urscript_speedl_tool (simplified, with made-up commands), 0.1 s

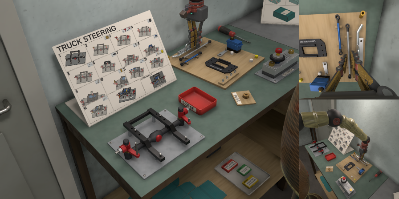R 162 686 1292, 0 100 -1, -71 1 71, 12. Base. Camera 1621, -4 61 79, 100 7 0

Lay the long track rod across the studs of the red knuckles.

speedl(in_tool([-0.002, -0.007, 0.058, 0.00, 0.00, 0.00]), a=5)
rq_move(231)
set_base([0.000, 0.000, 0.00])
